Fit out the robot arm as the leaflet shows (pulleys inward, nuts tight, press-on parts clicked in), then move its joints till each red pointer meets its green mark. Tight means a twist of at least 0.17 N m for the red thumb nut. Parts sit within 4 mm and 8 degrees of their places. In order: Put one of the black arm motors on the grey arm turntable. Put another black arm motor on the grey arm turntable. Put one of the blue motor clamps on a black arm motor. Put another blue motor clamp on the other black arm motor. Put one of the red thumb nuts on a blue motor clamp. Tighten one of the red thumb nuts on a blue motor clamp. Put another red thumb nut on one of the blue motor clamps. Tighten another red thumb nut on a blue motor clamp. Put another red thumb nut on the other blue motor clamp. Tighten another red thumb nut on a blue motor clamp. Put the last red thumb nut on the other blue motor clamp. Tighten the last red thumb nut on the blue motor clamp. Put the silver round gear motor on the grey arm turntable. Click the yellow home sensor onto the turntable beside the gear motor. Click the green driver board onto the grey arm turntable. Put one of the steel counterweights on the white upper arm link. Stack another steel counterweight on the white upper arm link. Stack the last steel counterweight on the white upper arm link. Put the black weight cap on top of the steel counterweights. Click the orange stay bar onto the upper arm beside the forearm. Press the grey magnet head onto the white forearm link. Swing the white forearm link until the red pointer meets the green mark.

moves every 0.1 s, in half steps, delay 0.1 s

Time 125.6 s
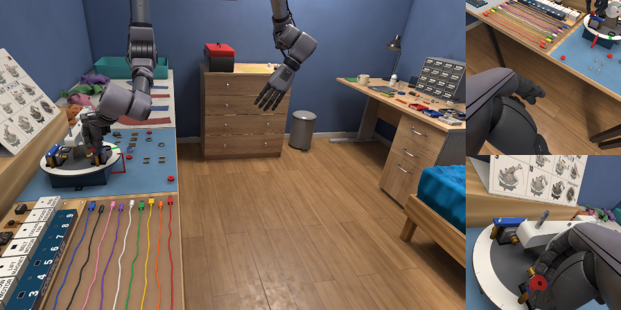C527 R394602455486599501427490568020t515529624i522565625m505564625r488543556l472540550e422540517 L533571519464581547540468586096t515512623i526395624m505394625r484394622l460398603e559523599

R496502502t501503499i500502500m500502500
Rt501502499i500503500m500503500
R497502500503480500500i500501500
R497500500506448499500t501503498i500499500
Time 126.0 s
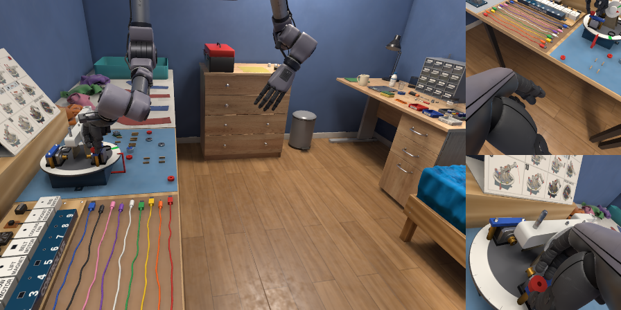C527 R394602456486599501430489570025t515527624i522567625m505567625r488543556l472540550e421540516 L533571520464581547540468586096t515512623i526395624m505394625r484394622l460398603e559523599

R499500502508418499500t502504498
R499502502510396500500
R500502503512386501500t500504499
R499502504512384501500
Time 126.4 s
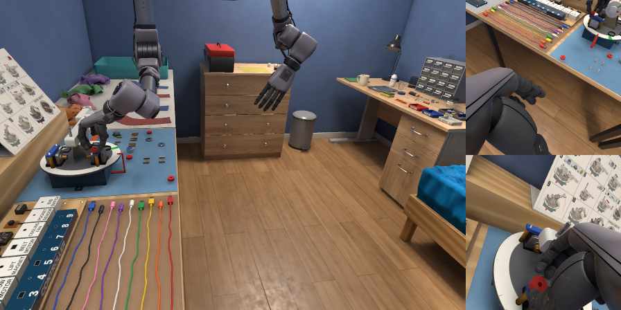C527 R394602455486599499402486511024t518529623i522567625m505568625r488543556l472540550e423541530 L533571519464581547540468586096t515512623i526395624m505394625r484394622l460398603e559523598

R501502506510382500500
R499502504510382500500t498503500
R496500505509382502500t497503500
R498500503509380502500t497502500
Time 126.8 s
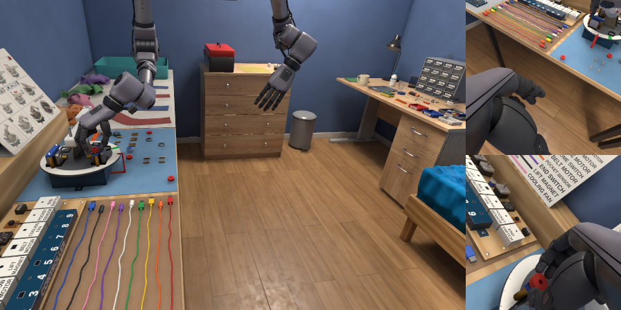C527 R394602456487599497429489431022t517530623i522566625m505568625r488543556l472540550e415539552 L533571520464581547540468586096t515512623i526395624m505394625r484394622l460398603e559523598

R498500503510388500500
R499496502508394499500
R499496502508396499500t500499500
R499498502508398499500l500499500
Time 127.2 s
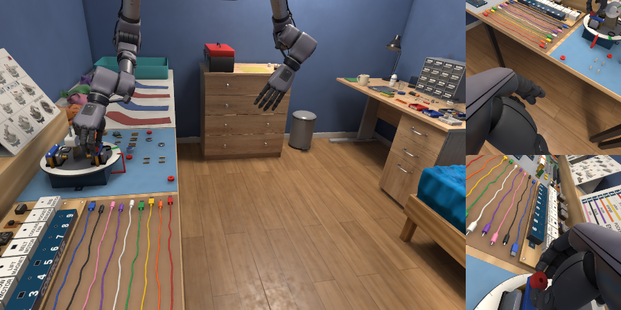C527 R394602456490599495503496400022t515531623i522567625m505568625r488543556l472540550e395533561 L533571520464581547540468586096t515512623i526395624m505394625r484394622l460398603e559523599

R498496499508402499500
R500496500508400499500t501499500i500498500
R500496500511394498500t500497501i500501500r500499502l500499502
R498496499511390498500t500499502m500496500r501497511l501498509
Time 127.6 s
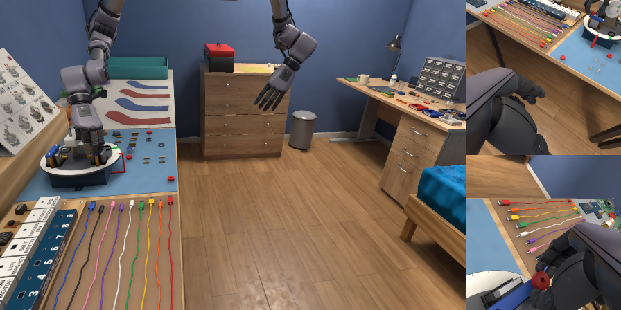C527 R393603457491600495563502422023t515530623i522568625m505568625r488543556l472539551e374526552 L533571520464581547540468586096t515512623i526395624m505394625r484394622l460398603e559523599

R498496499511388498500t500501501i500502500m500499500
R501496498512392497500t500503501
R502500501511408498500t500502499i500499500m500497499r500500502
R502502501504460498500t501509497i500495499m500493497r500500498l500501499
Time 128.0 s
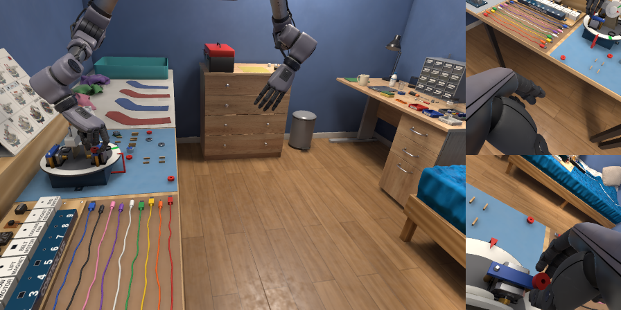C527 R393602456493600498600506493024t515530624i522569625m505568626r489540566l473537559e370526532 L533571519464581547540468586096t515512623i526395624m505394625r484394622l460398603e559523599

R501502498498526499500t502518493i499490498m500488496r500500497l500500497
R500500500494576498500t502524491i499489497m500488495r500500497
R502500501490602497500t502520493r500500497l500500498
R503500500487610498500m500486495r500500497l500500498
